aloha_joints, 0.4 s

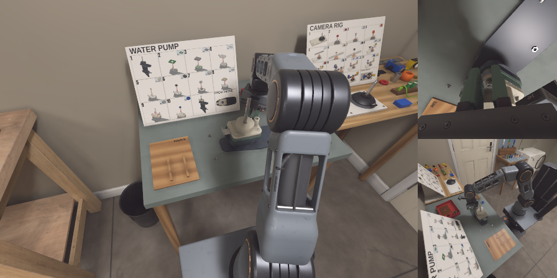R joints 19 26 90 1 66 -158, 518 -149 96, -2 3 -100, -66 -75 -1, 15. Torso joints 424. Base. Head -14 49. Camera 16 147 590, 64 -16 -75, -25 -97 0
[0.324, 0.446, 1.567, 0.024, 1.159, -2.756, 0.16, 0.424, 0.000, 0.000, 0.000, -0.249, 0.848]

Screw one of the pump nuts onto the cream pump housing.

[0.317, 0.448, 1.565, 0.023, 1.157, -2.970, 0.00, 0.424, 0.000, 0.000, 0.000, -0.249, 0.848]
